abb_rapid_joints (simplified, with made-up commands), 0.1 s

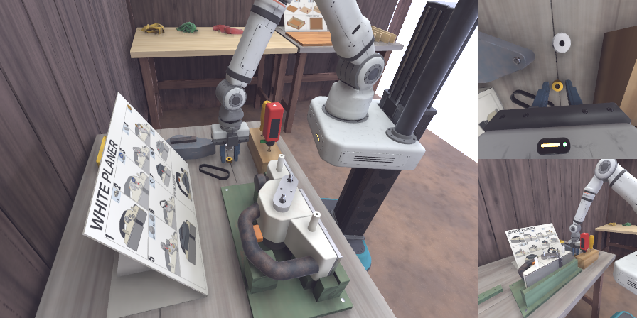R joints -25 37 119 0 24 -80, 472 194 4, 0 0 -100, -97 -26 0, 33. Torso joints 519. Base. Camera 444 856 537, 0 -78 -63, -100 -3 4
MoveAbsJ [-25.2,37.2,119.1,0.5,23.7,-80.3], v10, fine, tool0;
g_MoveTo 32.7;
Set_torso [519.2];
Set_base [0.0,0.0,0.0];

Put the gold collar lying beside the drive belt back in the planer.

MoveAbsJ [-25.3,37.2,119.1,-0.1,23.5,-79.6], v30, fine, tool0;
g_MoveTo 0.0;
Set_base [-0.1,0.0,0.0];
